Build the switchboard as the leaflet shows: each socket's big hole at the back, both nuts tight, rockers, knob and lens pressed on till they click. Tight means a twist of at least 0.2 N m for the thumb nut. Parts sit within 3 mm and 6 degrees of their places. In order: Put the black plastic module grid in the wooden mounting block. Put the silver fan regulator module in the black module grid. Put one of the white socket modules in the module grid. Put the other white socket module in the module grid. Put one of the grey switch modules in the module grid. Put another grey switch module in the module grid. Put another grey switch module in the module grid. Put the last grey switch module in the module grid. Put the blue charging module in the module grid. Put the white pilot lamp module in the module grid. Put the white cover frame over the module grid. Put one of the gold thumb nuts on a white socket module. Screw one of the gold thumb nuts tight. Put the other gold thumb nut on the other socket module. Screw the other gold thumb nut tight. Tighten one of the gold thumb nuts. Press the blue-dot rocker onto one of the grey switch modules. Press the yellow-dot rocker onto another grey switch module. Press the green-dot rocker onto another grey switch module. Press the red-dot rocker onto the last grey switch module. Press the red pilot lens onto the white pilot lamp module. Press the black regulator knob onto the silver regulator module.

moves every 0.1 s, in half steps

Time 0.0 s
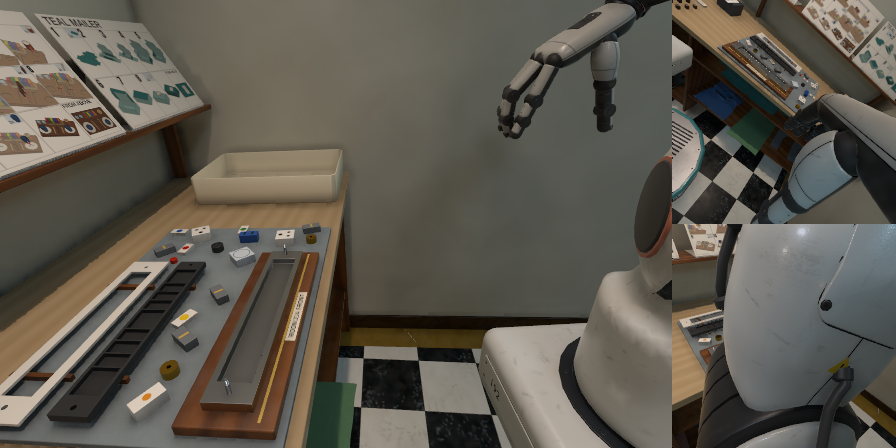C526 R595537418500600499400500498136t521485675i530648677m506649678r482650673l460647646e582447336

R498498499
hold
R497498498
Re498510496
Re497516495
Re497520495
R498496499e498522496
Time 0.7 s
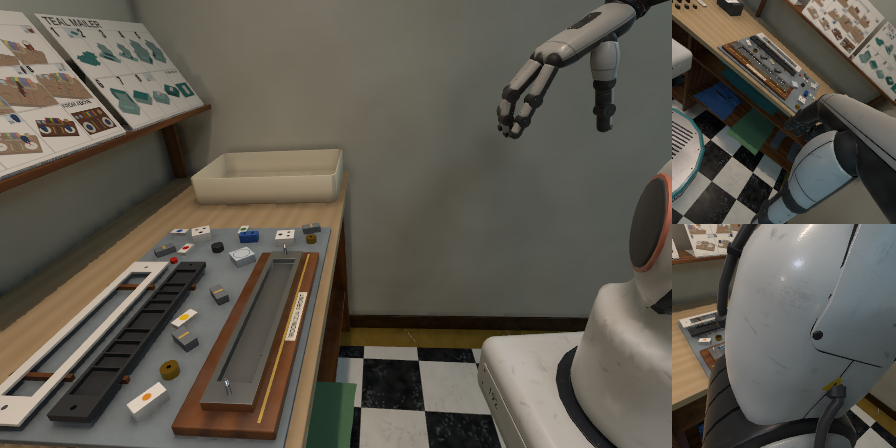C526 R595537418500600500400500498136t521485675i530648677m506649678r482650673l460647646e581450335

Re498528496
Re497530495
Re497534495
Re498538496
Re498540496
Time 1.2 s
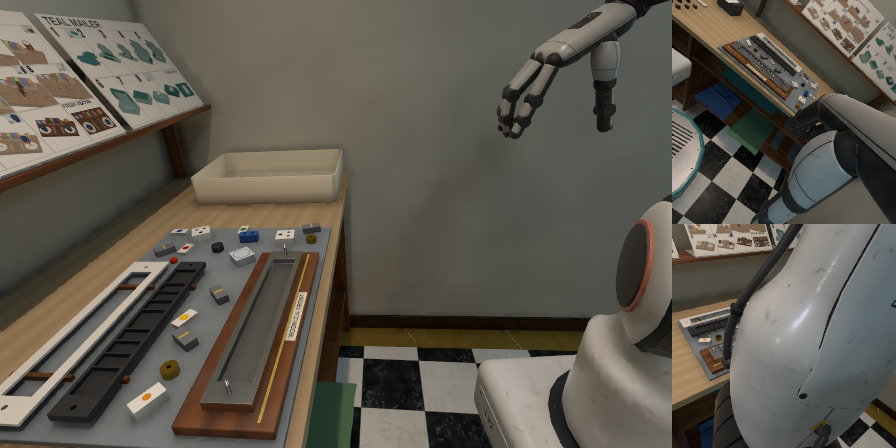C526 R595537418500600500400500498136t521485675i530648677m506649678r482650673l460647646e580458333

Re498540496
Re498540499
Re498540499
Re500540500
Re500540500
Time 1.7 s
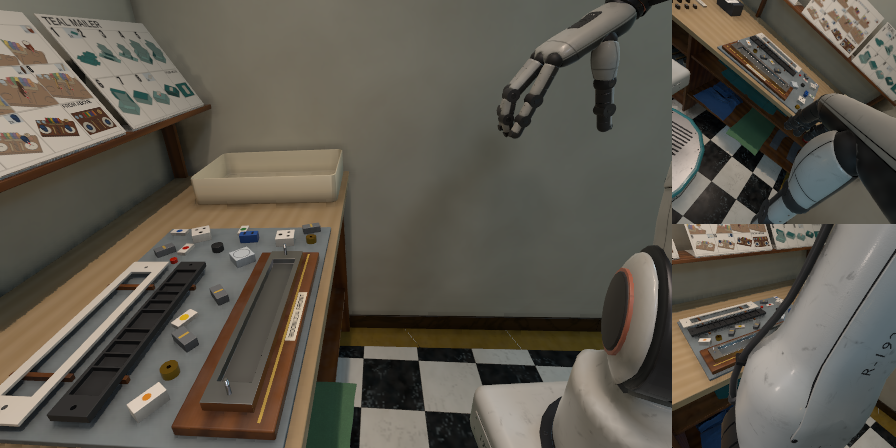C526 R595537418500600500400500498136t521485675i530648677m506649678r482650673l460647646e580469332

Re500540500
Re502540501
Re500540503
Re502542504
Re502538504
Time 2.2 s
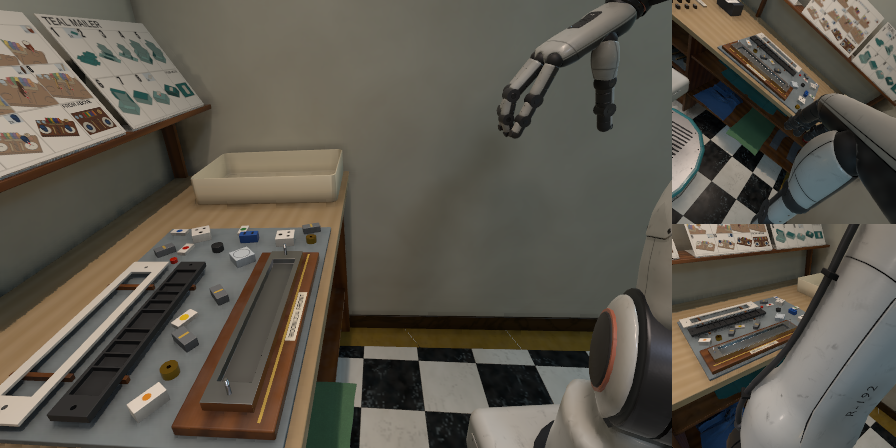C526 R595537418500600500400500498136t521485675i530648677m506649678r482650673l460647646e580480333

Re502530504
Re502524504
R498502499e500520503
Re500514503
hold
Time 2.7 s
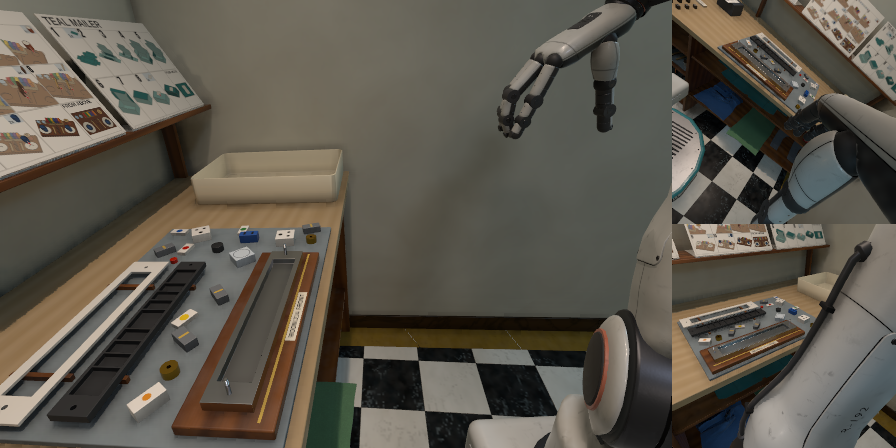C526 R595537418500600499400500498136t521485675i530648677m506649678r482650673l460647646e580486333

hold
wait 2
B500496500
B499488500
B497476500
B496465500
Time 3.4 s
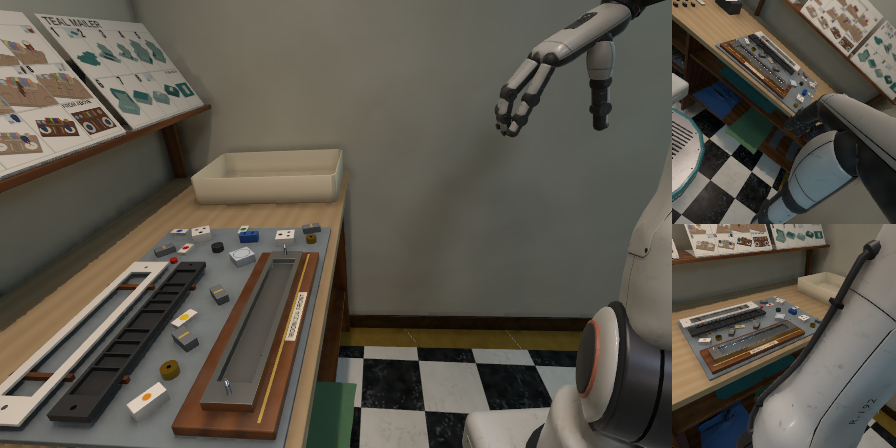C526 R595537422500600500400500498136t521485675i530648677m506649678r482650673l460647646e581486338

B496456500
B495448501
B494441501
B494438500
B494436500
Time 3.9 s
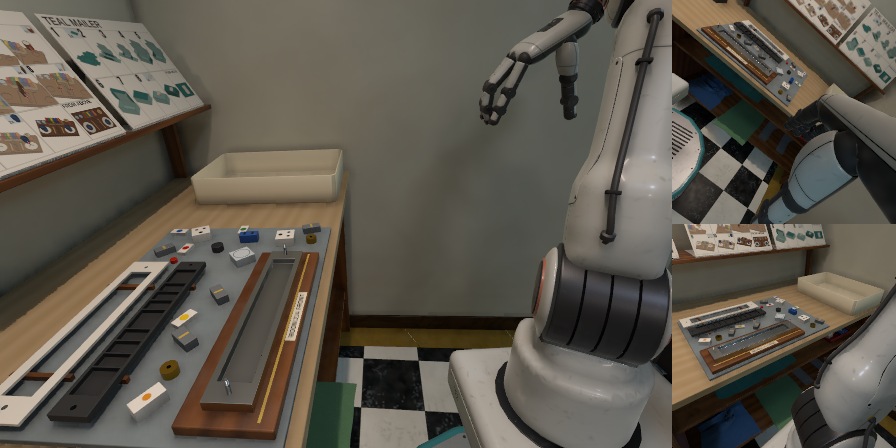C526 R598537452500600499400500498136t521485675i530648677m506649678r482650673l460647646e583487367

B493434500
B494436501
B494441501
B495448500
B496455500
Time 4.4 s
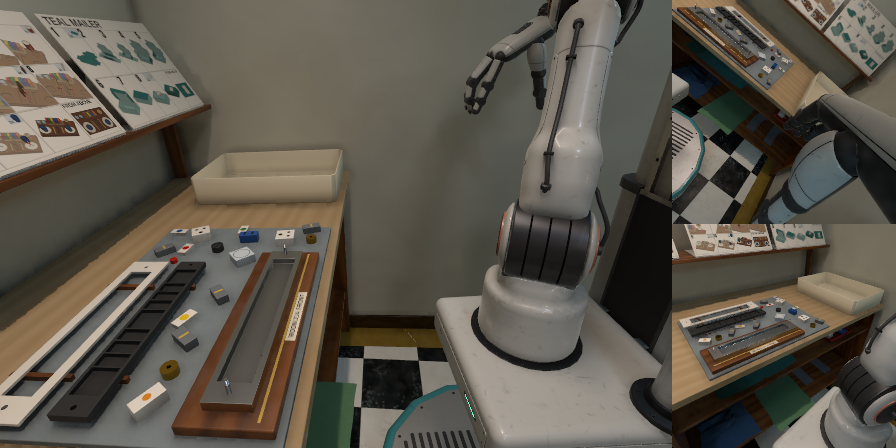C526 R601537485500600499400500498136t521485675i530648677m506649678r482650673l460647646e586487401

B497463500
B497474500
B498485500
hold
hold
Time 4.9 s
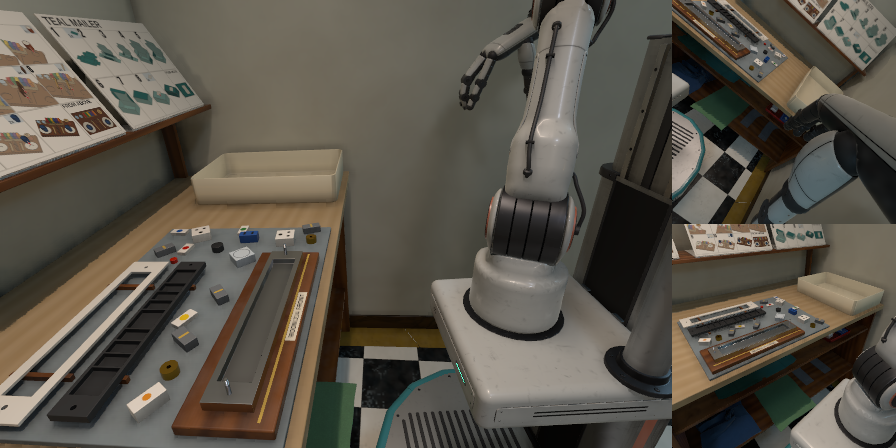C526 R601537498500600499400500498136t521485675i530648677m506649678r482650673l460647646e587486413

hold
hold
hold
hold
Ri501500500m501500500r500478502l501493503
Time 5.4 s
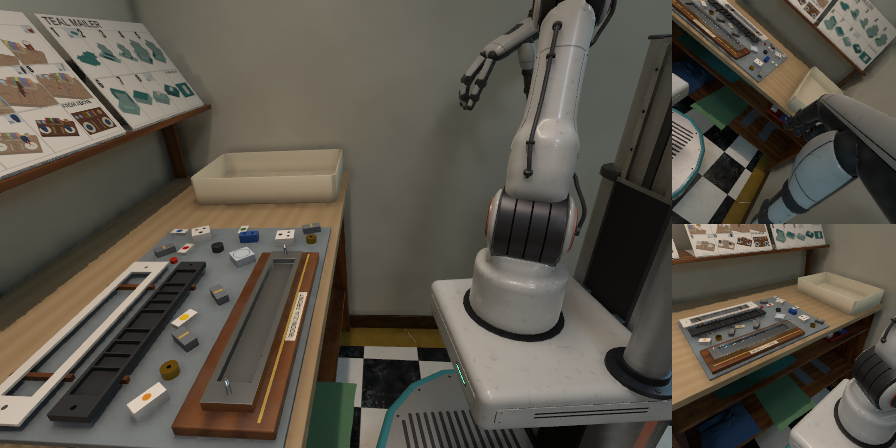C526 R601537498500600499400500498136t521485675i530648677m506649678r482650673l460647646e587487413

Ri503500500m502500500r500439488l503462509
Ri503500500m503500500r503414448l509420487
Rr503439427l509421448
Rl505457436
Rr501498479l501493460
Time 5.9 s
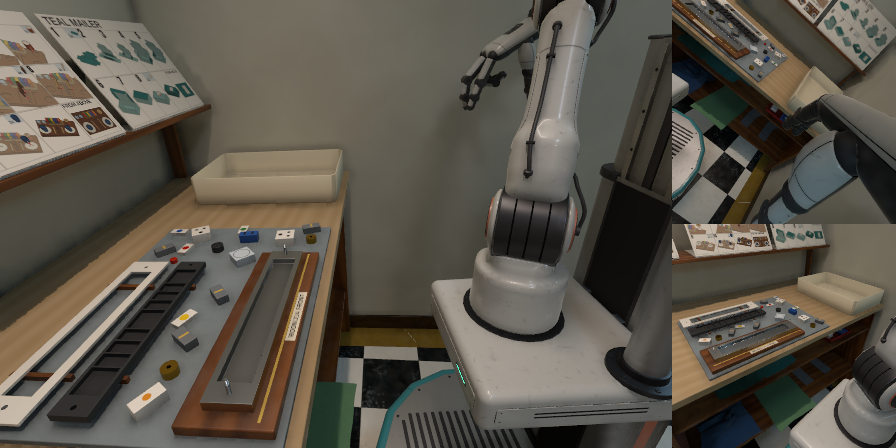C526 R601537498500600499400500498136t521484675i533648677m509649678r485556603l469553601e587487413

Rl501502485
R497498498t500501500i501496501m500498500r501501494l501502494
R481500495t500507501i501490501m500493500
R461504492t500512501i500486500m500488500
R433506485t500515501i500489500m500488500
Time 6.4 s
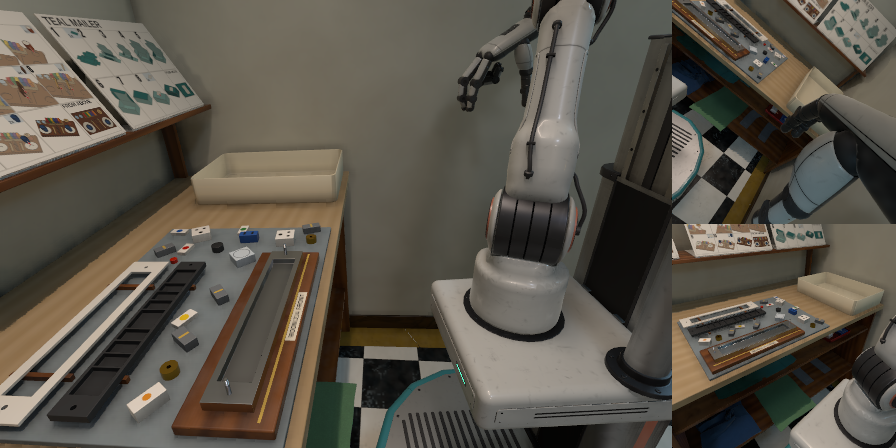C526 R598538497500600499400500498126t522492676i534637678m509641678r486557594l470556585e585486411

R412508482t500513500i500489500m500488500
R398508481t500512500i500487500m500488500
R392510482t500513500i500489500m500488500
R389512479t500513500i500489500m500488500
R392510479t500511500i500490500m500488500
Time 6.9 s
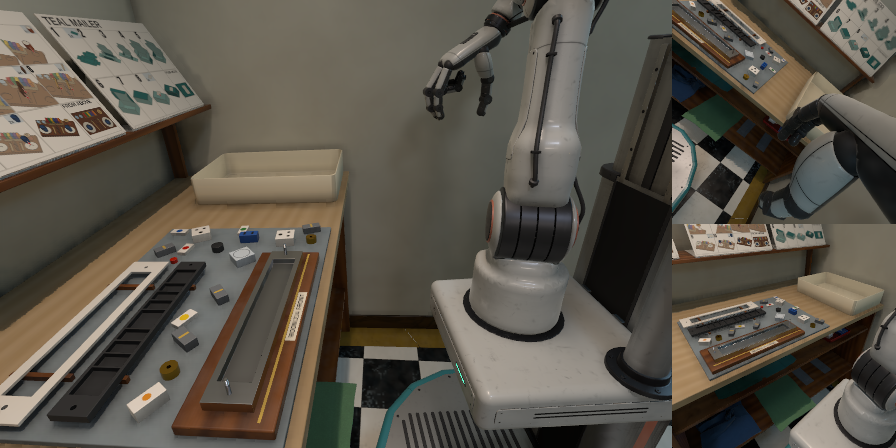C526 R571541492501600499400501498084t522514677i534618678m509621678r486557594l470556585e576482400

R390510478t500508500i500495500m500490500
R391510480t500502500i500497500m500495500
R392512482t500502500i500498500m500497500
R392512479t500503500i500497500r500500499l500500499
R394510480t499500500i500499500l500499500
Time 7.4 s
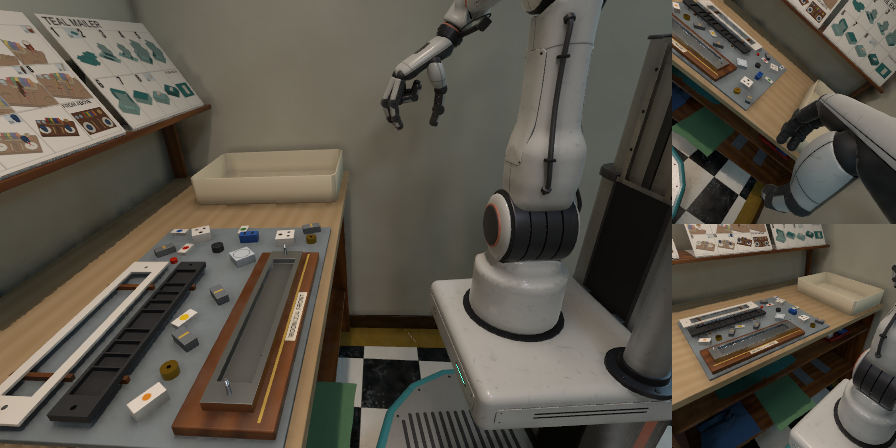C526 R542545487502600499400502498068t522522677i534610678m509611678r486557594l470556584e572481391

R391510480t500501500l500500501
R394510480l500500501
R392512479
R394510480r500500501
R391510480
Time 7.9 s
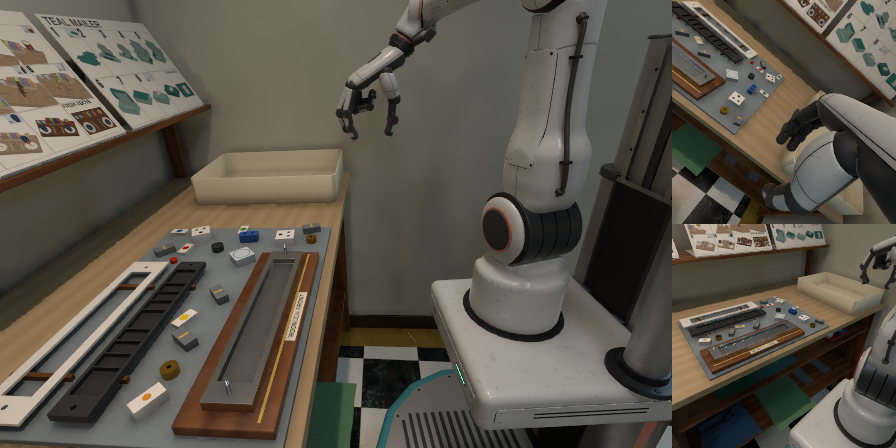C526 R513548482502600499400502498067t521523677i534610678m509611678r486557594l469555585e571481389

R392512482
R394512480
R395512479
R396510477
R397514470
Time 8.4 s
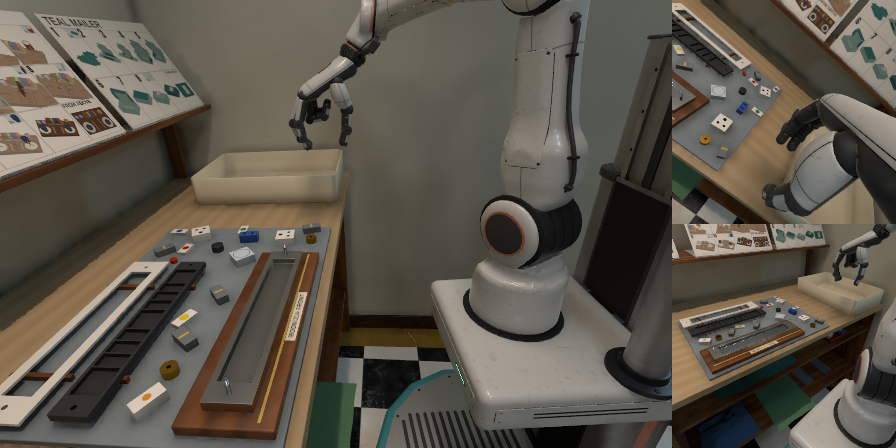C526 R483552476502600499400502498066t521523677i534610678m509611678r486557594l469555585e567481394

R401514461
R407516447502502504500
R413516436
R423518427501502506500
R430518417
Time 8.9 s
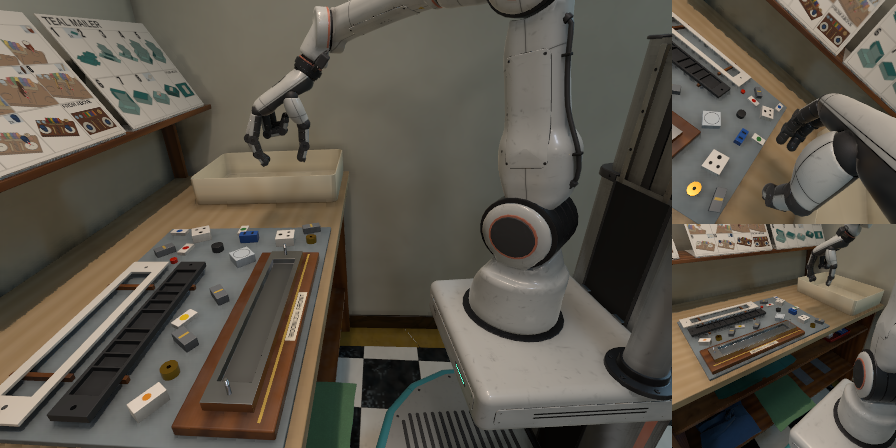C526 R458557461502600499400502499066t521523677i534610678m509611678r486557594l469555585e563481394

R442518412500502503500
R448518408500504503500
R448520404
R448520404500502503500
R450518405500502503500
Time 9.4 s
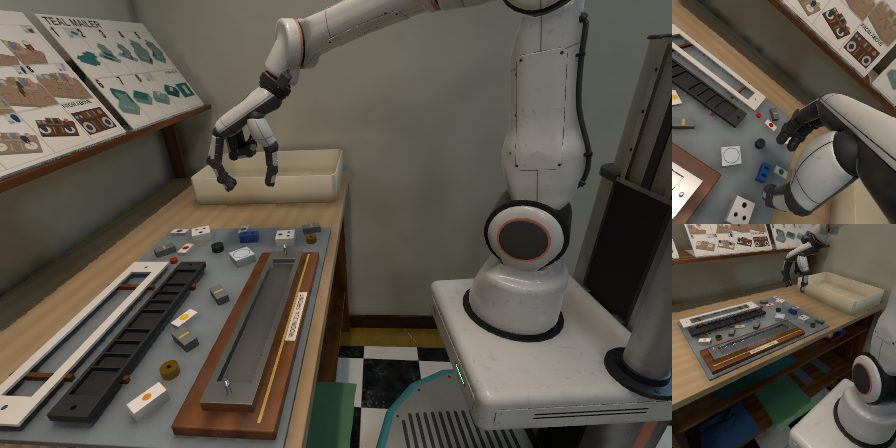C526 R443562436501600500400501502066t521523677i534610678m509611678r486557594l469555585e564481390

R450518405500502503500
R448518404500502503500
R450520405
R451520403499502502500
R452520406
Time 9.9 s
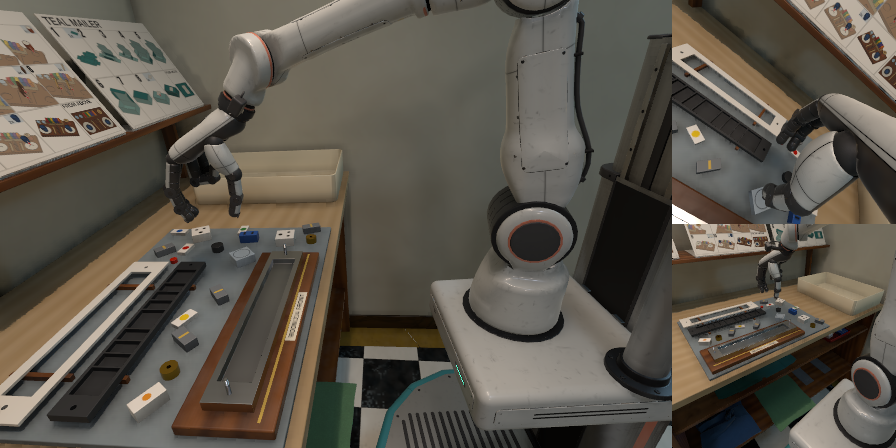C526 R430568410501600500400501504066t521523677i534610678m509611678r486557594l469555585e560481388

R450520405500502503500
R448520404500504503500
R452520406
R450520405499502502500
R454522410
